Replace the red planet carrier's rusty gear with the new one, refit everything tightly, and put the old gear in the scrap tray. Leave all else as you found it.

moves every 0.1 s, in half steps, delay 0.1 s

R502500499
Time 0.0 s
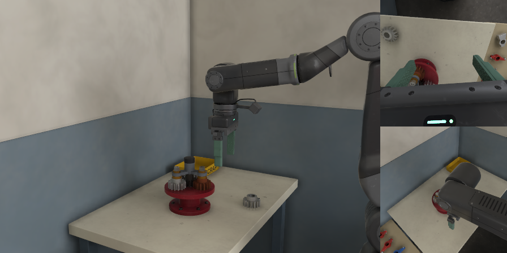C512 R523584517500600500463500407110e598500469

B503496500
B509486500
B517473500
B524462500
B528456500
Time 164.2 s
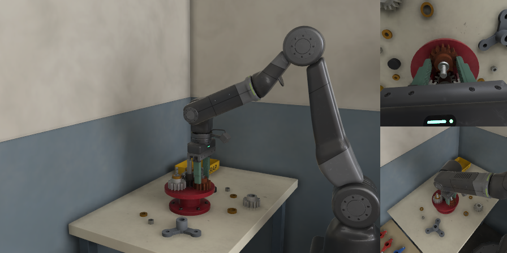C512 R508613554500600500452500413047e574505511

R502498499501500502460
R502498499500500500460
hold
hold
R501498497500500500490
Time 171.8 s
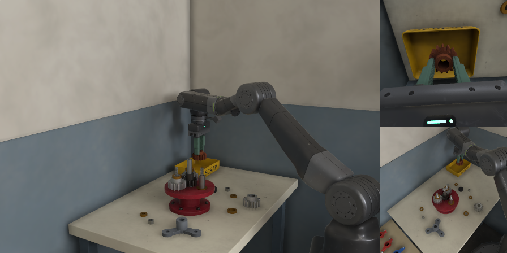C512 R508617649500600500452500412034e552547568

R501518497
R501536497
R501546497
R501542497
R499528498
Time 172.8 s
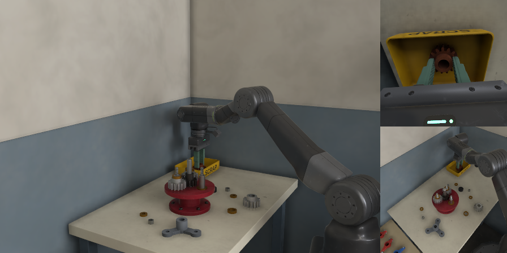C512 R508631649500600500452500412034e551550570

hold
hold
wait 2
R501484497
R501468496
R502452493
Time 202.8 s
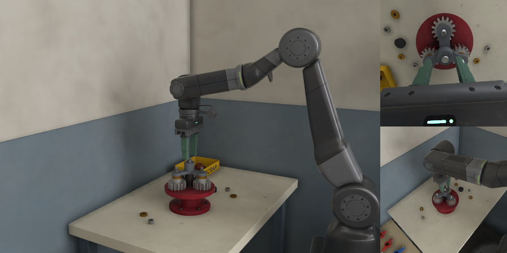C512 R498593563500600500452500412045e572506514

R520488584
R525496595
R524500599
R524504597
R522520592
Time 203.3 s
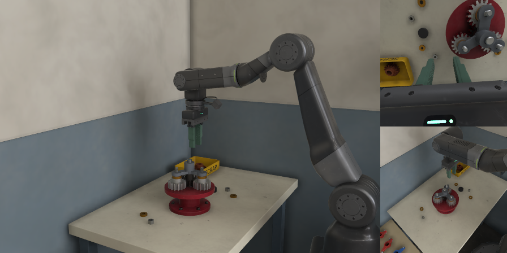C512 R505593592500600499452499412036e568510526

R521538581
R518562564
R512582545
R508594525
R504596511
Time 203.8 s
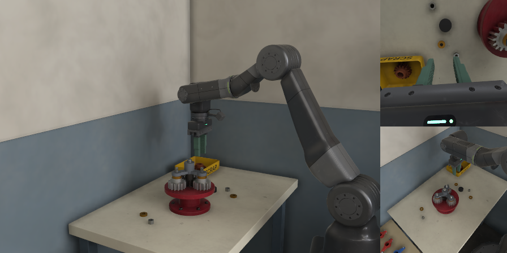C512 R508614606500600499452499412036e562518538

R503590501
R501580497
R501558497
R499534498
R499514498
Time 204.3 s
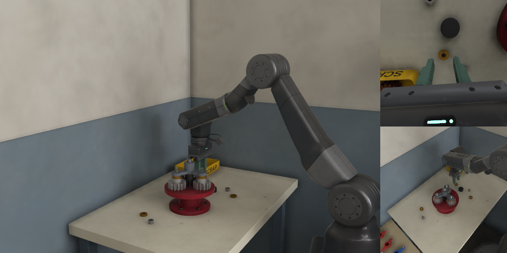C512 R508630606500600500452500412036e556524543

R501502497
hold
hold
R502514499
R502528499
R501532497
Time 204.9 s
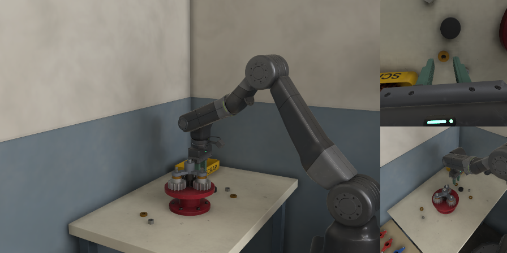C512 R508633606500600500452500412036e555525544

R501526497
R499514498
hold
hold
R502498499500500500464
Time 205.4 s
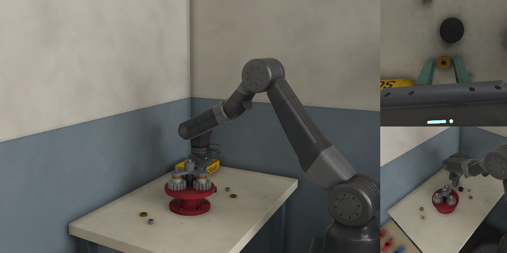C512 R508638606500600500452500412036e554526545

hold
hold
hold
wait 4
R501484497
R501466497502502499500
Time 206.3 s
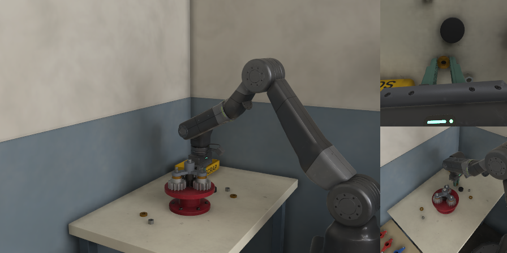C512 R508638606500600499452500412022e554526545

R501438497503506501500
R499414498501510502500
R501398496500512500500
R500394492499514498500
R497394482500514500500
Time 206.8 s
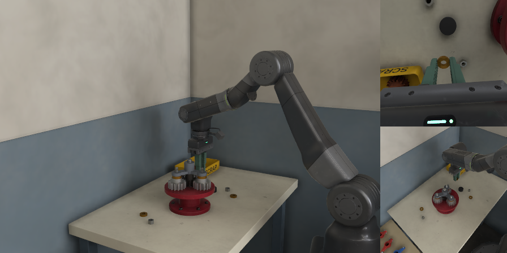C512 R508614605500600500444500417022e561518538

R492398469500516500500
R485414446500518500500
R479434425498518501500
R474462410498518501500
R472488402500516500500
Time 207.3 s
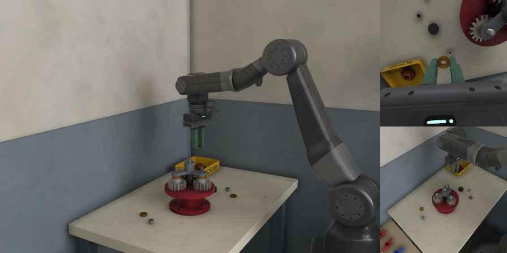C512 R503593589499600500431500428022e567511526

R473510406500514500500
R477522419500514500500
R487530450498510501500
R495528478498506501500
R501516496
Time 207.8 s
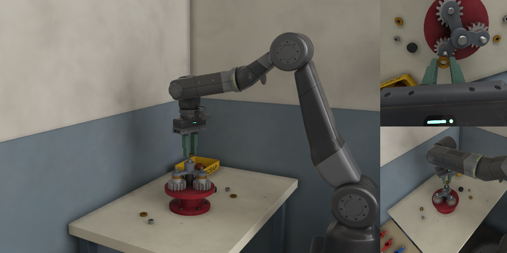C512 R498599572500600500424500436022e567509519

hold
hold
hold
R502500499
R501502497
R501506497
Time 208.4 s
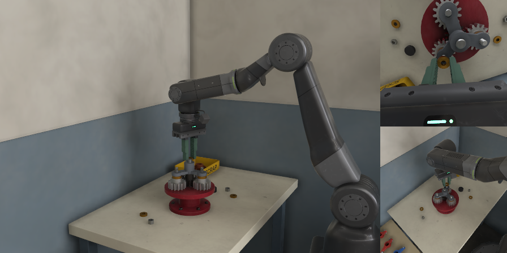C512 R498600572500600500423500436022e567509519

R502508499
R502508499
R502508499
R501508497
R502510499
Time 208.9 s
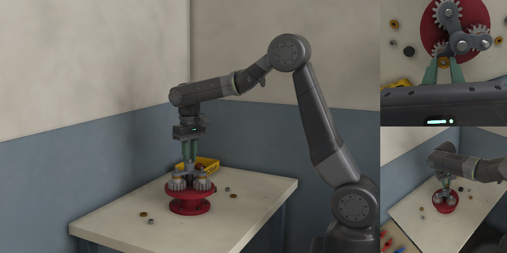C512 R498603572500600500423500436022e566509519

R502508499
R502506499
R501506497500502500514
hold
hold
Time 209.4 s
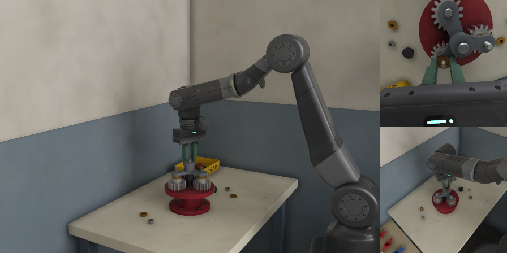C512 R498605571500600500423500437026e565510520

hold
hold
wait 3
R502484499
R504468501501498502500
R520450504501492502500
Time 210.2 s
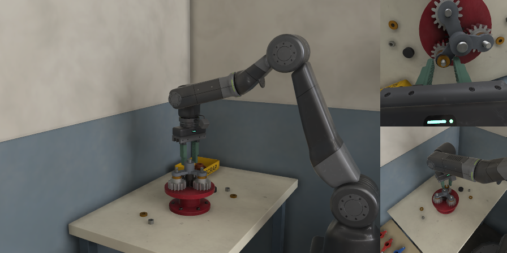C512 R498601572499600500423499436036e567509519

R542444508500486500500
R574460515500486500500
R599482522500486500500
R608498525501484497500
R606512524501484497500
